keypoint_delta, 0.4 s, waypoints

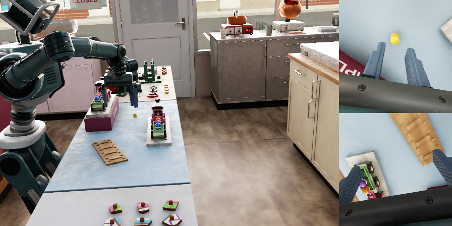R -222 446 1474, 0 100 0, -100 0 -4, 110. L -219 596 1927, 0 100 0, 53 0 -85, 32. Base. Camera 1508, -2 32 95, 100 5 0

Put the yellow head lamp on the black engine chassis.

R500500500 L499550499497501504503500498 B500500500
